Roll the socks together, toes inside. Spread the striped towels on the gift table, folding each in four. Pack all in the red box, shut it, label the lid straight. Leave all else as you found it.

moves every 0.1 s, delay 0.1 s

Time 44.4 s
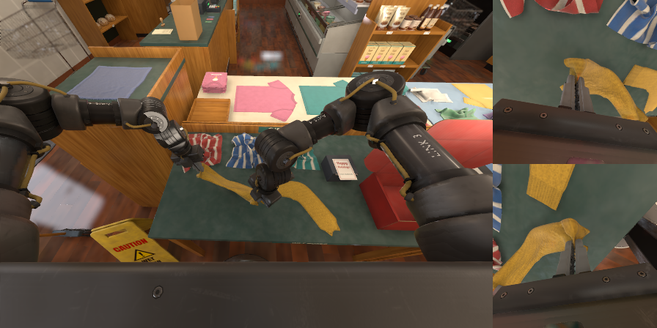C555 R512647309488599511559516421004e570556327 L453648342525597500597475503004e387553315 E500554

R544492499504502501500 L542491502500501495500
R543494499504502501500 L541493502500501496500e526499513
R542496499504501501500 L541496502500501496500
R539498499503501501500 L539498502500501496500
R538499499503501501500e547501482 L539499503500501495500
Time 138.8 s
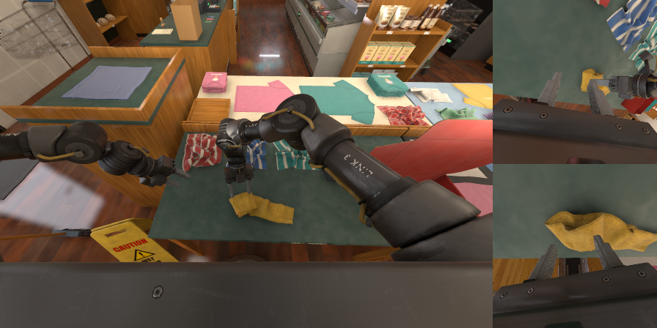C555 R493663320508590456596505527062e530565320 L440637323547587517581450530045e356552286 E500554

R495505489516495501500
R497506491516495500500
R498506493516494500500
R498507493515494500500
R500510495515495499500e493508497
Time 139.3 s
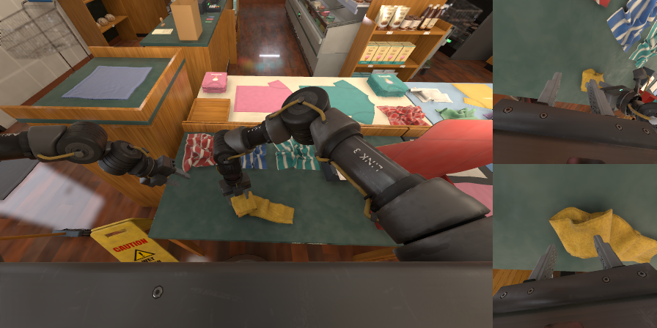C555 R491666315510598484593497536062e534562322 L440637323547587517581450530045e356552286 E500554

R501514496515495498500e492518495
R501517498513496498500e493524494
R500517499510497498500e495523494
R500514500506498498500e494519494
R500510500e496511496
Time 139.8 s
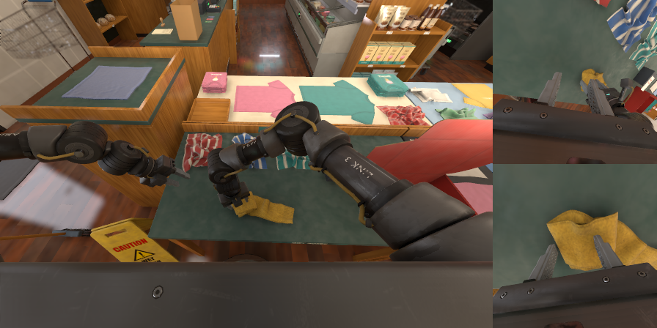C555 R491673314513599505590486541062e531570319 L440637323547587517581450530045e356552286 E500554

R500506500
hold
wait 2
R501500500500500500497
hold
hold
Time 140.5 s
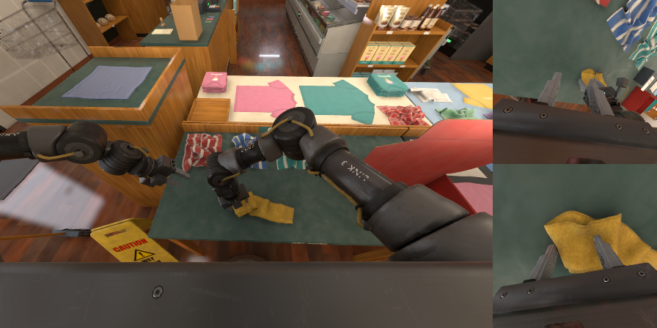C555 R491675314514599507590484541062e530573318 L440637323547587517581450530045e356552286 E500554

hold
R500501500500500500497
hold
R500500500500500500497
R500500500
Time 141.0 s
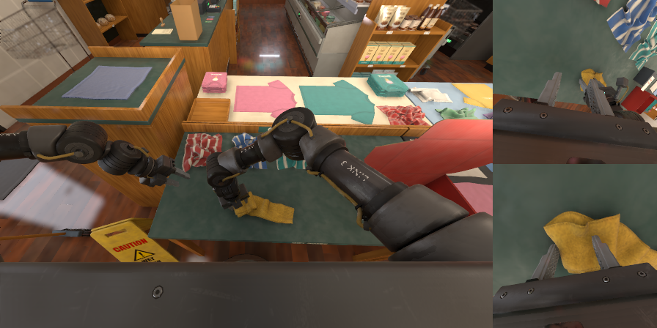C555 R491675314515599507590484541054e530573318 L440637323547587517581450530045e356552286 E500554

R499500500499500501497
hold
R500501500500500500497
hold
R500501499500500500497
